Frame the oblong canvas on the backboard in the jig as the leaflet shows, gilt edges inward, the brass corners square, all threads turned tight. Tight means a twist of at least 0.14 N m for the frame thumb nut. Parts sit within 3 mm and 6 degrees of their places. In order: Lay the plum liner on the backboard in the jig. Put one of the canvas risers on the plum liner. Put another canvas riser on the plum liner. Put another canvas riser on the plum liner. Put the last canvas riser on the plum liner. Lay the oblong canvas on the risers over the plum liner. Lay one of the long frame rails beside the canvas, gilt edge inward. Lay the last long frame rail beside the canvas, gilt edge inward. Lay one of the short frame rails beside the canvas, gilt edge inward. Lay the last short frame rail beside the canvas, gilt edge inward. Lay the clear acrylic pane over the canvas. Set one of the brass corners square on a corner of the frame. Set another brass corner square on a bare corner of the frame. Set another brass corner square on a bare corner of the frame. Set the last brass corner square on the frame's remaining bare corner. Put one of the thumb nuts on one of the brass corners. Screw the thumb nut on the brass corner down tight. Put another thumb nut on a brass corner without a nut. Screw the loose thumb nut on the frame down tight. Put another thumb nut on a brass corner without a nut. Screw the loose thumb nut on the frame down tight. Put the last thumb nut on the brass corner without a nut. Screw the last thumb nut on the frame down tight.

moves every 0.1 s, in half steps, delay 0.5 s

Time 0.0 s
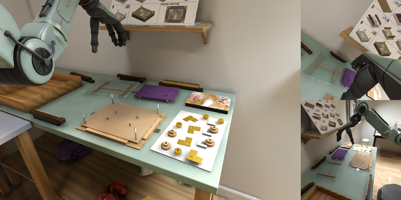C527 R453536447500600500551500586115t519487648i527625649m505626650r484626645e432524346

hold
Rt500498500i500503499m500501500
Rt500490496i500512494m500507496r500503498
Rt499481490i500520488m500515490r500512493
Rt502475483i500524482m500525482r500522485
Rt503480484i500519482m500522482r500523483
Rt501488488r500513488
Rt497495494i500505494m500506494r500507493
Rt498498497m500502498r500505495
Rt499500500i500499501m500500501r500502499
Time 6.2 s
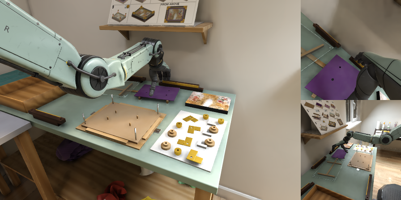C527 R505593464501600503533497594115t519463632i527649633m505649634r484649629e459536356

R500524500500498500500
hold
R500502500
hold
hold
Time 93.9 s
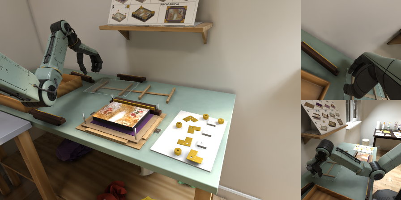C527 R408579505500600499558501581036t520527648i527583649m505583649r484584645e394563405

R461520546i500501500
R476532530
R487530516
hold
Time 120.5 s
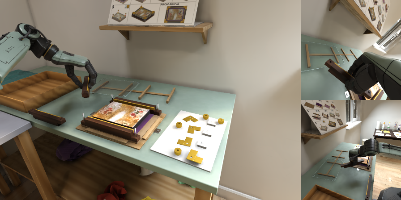C527 R430573431515599504597484520017t520538649i527574650m506573650r483573645e394533334

R526528471497538501500
R516532481498522499500
R507522490498512499500
hold
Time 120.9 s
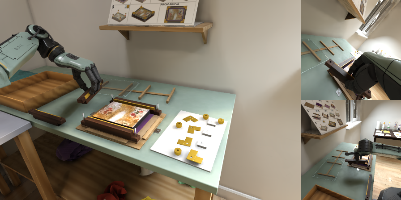C527 R438575422516599498597484480017t520538649i527574650m506573650r483573645e396531340

hold
hold
hold
hold
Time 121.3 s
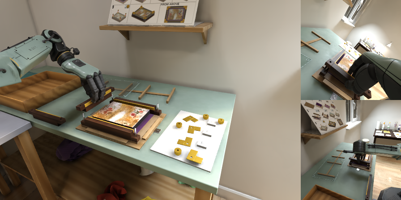C527 R443580416514599493589484458017t520538649i527574650m506573650r483573645e398529343

hold
R500500500500498500500
R500502500502494501500
R500502500502492501500
R503502499502494501500
R503506499501496503500
R501508498
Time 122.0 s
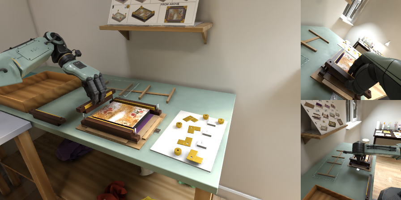C527 R443581416514599492588484456017t520538649i527574650m506573650r483573645e398529344

R500510500
R500512500
R500510500499500502500
R499508502496498504500
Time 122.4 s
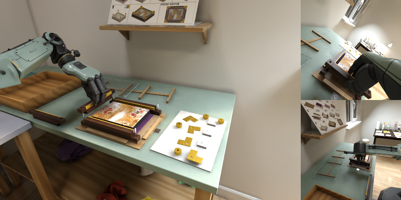C527 R443582416514599494590485460017t520538649i527574650m506573650r483573645e398530342

R501508503494498504500
R502510501
R500508500
R498506499503500499500
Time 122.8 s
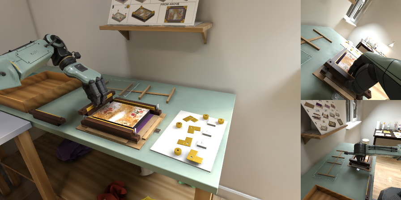C527 R444584416513599494591486461017t520538649i527574650m506573650r483573645e398530342

R498504499505500498500
R500504500506500496500
R500504500
R498502499
